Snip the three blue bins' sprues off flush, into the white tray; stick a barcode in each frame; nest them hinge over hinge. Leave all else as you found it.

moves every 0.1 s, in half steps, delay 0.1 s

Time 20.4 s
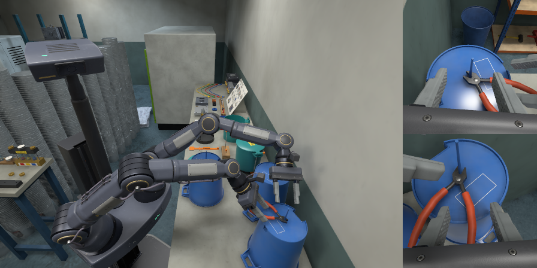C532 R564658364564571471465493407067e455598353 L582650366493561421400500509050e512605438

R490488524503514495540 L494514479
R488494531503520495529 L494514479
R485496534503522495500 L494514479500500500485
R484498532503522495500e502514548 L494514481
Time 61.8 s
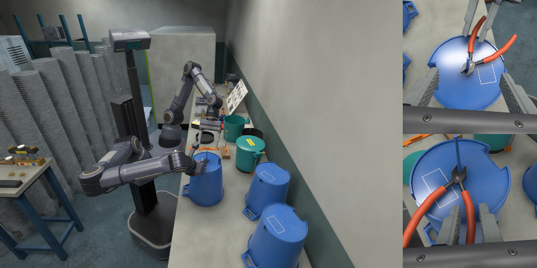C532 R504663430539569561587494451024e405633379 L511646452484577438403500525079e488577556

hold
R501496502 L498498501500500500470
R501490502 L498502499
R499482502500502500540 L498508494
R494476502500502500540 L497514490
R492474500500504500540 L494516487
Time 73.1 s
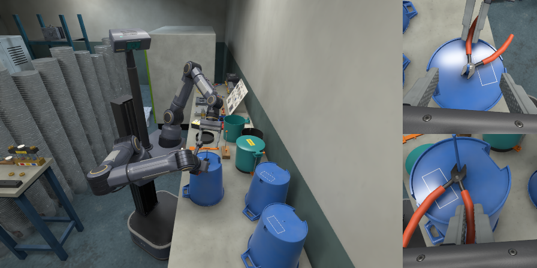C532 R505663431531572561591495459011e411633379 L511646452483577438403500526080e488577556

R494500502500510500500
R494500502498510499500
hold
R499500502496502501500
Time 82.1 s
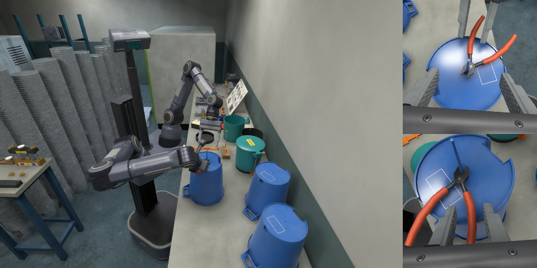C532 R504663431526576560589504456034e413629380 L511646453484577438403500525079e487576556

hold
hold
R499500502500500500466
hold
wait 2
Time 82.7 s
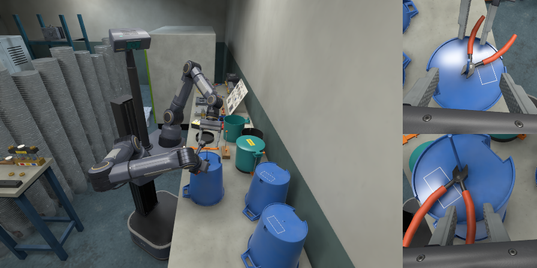C532 R505664431526576560589504455034e413629380 L511646453484577438403500525079e487576556

hold
hold
hold
hold
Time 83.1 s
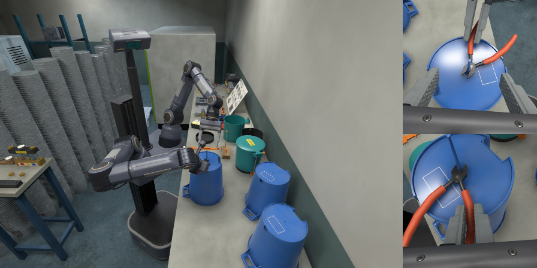C532 R505664431526576560589504455011e413629380 L511646453484577438403500525079e487576556

R496498501
R496494499
R493490496499498496500
R488486489502494491500
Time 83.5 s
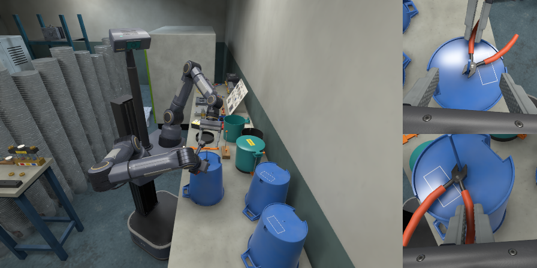C532 R504663431526576560590504456011e413629380 L511646453484577438403500525079e487576556

R484488482503492489500
R484490480503492489500
R484494482502494491500
R488496489500496494500
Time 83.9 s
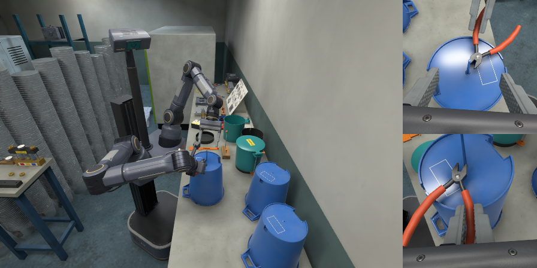C532 R501661427529573562592497461011e408632379 L511646453484577438403500525079e487576556

R493496496501496496500
R496498499
R498498501
hold
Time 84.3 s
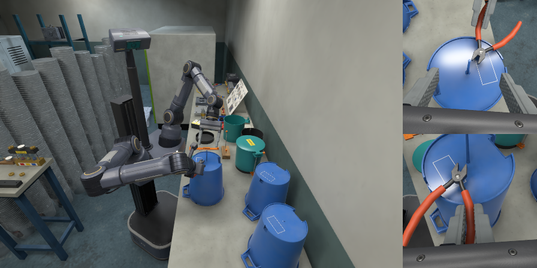C532 R500661425529572563593495463011e406633379 L511646453484577438403500525079e487576556

hold
R504498507
R510500514500502500500
R514502519
R517502522500502500500
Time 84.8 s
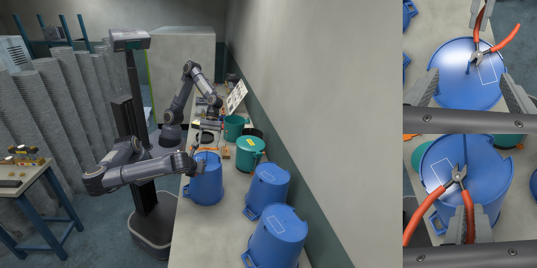C532 R502662427530572563592495462011e408633379 L511646453484577438403500525079e487576556

R516502520
R513500517500502500500
R510500514
R507500510
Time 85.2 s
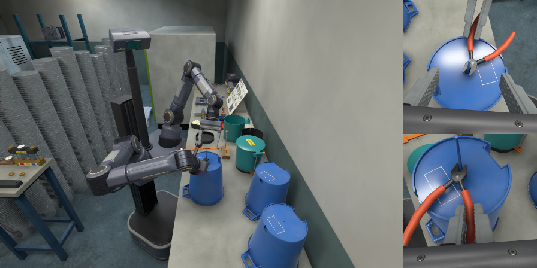C532 R505662430530572562592495461011e411633379 L511646453484577438403500525079e487576556

R502502508
R499504504500504500500
R495504504500508500500
R495502504500510500500
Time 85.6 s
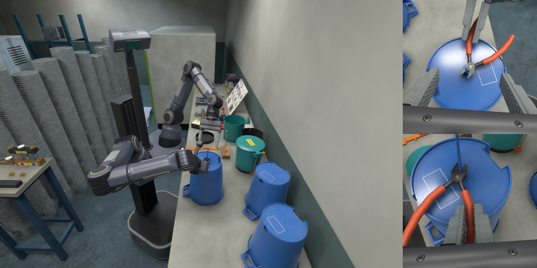C532 R506663431532572562591496458011e411633379 L511646453484577438403500525079e487576556

R495500504499510498500
R494500502498510499500
R496500501496506501500
hold
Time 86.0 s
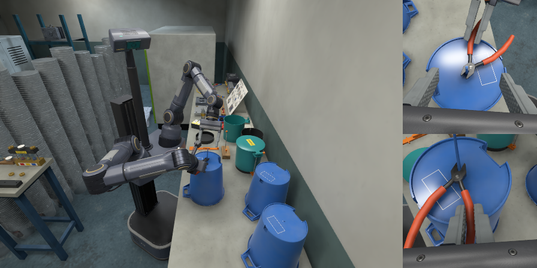C532 R505663431536572559588496452011e408631379 L511646453484577438403500525079e487576556

hold
R499500502496500501513
hold
hold
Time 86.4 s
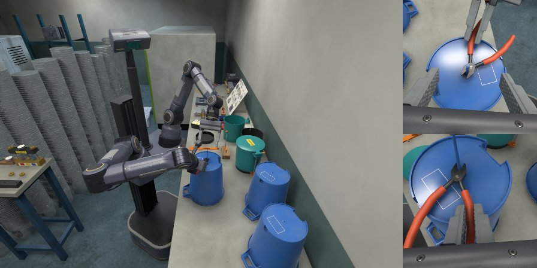C532 R505663431535573558588496453011e408630380 L511646453484577438403500525079e487576556

hold
hold
hold
L499500502498500501470
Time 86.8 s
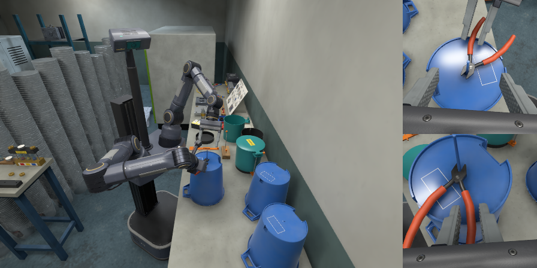C532 R505664431535574558588496452024e408630380 L511646453484577438403500525079e487576556

R499490502 L498502501
R499480502500500500540 L497506497
R496474501500502500540 L495512491
R492476500502504499540 L497518489
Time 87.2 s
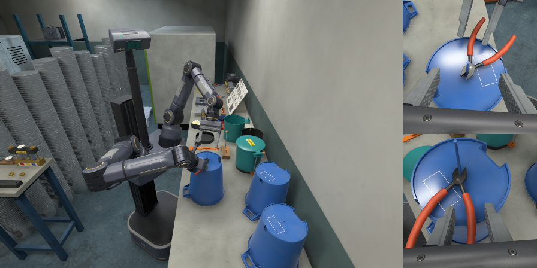C532 R504660431535574558588496452052e408628380 L511648452484576437403500525062e488577555

R483480499504510501540e475482506 L496520487
R474488497504516501540 L494520487
R465494496504520499529 L494518487
R461496495506524500500 L496520487500500500485
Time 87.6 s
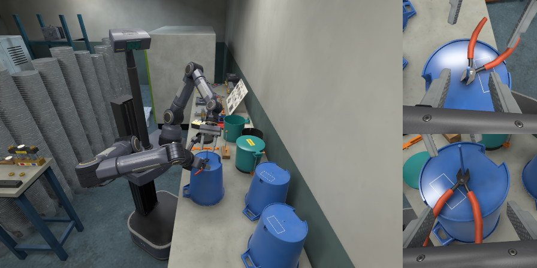C532 R499658430542572556582497443109e399624381 L510653448483576437403500525049e491578552

R463498494506524500500 L496518487
R465500496504520501500 L497516489500502500472
R474502497504514499500 L498512492
R485506498504508499500 L497508497
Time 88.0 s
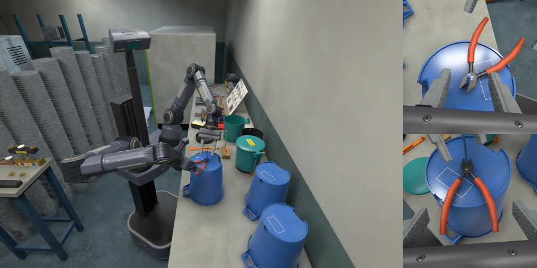C532 R492658429550570551572500431110e387622384 L509656445483576438403500526038e494579549

R492516500502504499500
R497526503 L499500502500498500476
R499528502
R499528502
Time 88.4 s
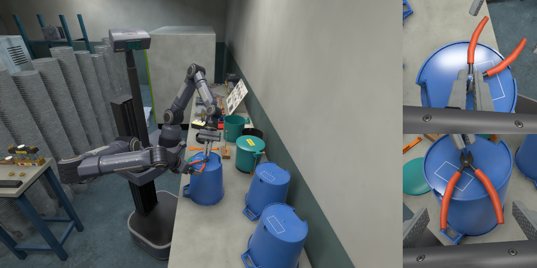C532 R492663429551569551571500429110e385625383 L509657445483576438403500525003e494579548

R499516502
L499498502
hold
R499498502498500501460
R499498502500500500460
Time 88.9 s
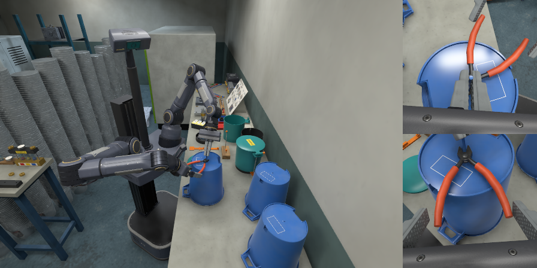C532 R492665429551569551571500430110e385625383 L509657445483576438403500525003e494579548

R499498502500500500460
hold
hold
R499500502500500500460
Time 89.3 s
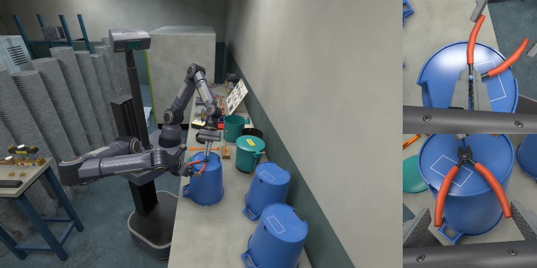C532 R492665429551570551571500430091e385625383 L509657445483576438403500525003e494579548

R499500504500500500490
R501500504500500500490 L498498501498502501500
R501500504500500500527
hold
